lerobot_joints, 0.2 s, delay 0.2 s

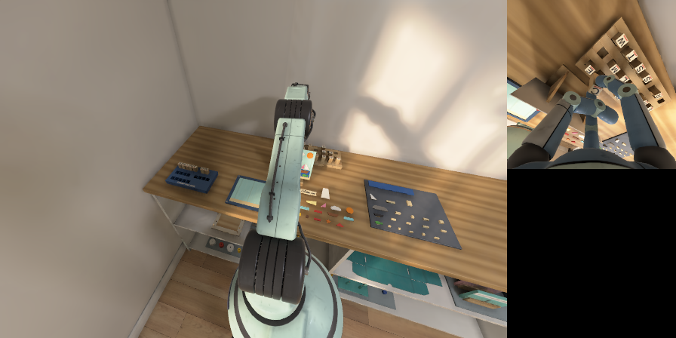R joints 87 65 43 5 72 73, 29 -694 125, -1 0 -100, -95 -31 1, 26, tips 0 28 102, 15 8 150, -16 9 151. Torso joints 314. Base. Head -73 46. Camera -8 133 728, 20 -67 -72, -96 -28 0
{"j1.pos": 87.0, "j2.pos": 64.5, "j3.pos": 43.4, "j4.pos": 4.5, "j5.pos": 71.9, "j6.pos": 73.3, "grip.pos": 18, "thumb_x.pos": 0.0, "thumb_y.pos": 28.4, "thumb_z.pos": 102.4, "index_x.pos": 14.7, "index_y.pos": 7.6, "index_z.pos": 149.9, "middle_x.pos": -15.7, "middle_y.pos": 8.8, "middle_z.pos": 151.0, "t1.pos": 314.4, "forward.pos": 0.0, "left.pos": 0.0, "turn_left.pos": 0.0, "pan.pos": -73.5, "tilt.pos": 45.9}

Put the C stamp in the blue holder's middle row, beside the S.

{"j1.pos": 77.4, "j2.pos": 63.5, "j3.pos": 43.6, "j4.pos": 4.6, "j5.pos": 72.2, "j6.pos": 53.5, "grip.pos": 8, "thumb_x.pos": 0.0, "thumb_y.pos": 28.4, "thumb_z.pos": 101.7, "index_x.pos": 9.1, "index_y.pos": 6.8, "index_z.pos": 148.2, "middle_x.pos": -10.3, "middle_y.pos": 8.1, "middle_z.pos": 149.1, "t1.pos": 314.4, "forward.pos": 0.0, "left.pos": 0.0, "turn_left.pos": 0.0, "pan.pos": -73.4, "tilt.pos": 45.8}
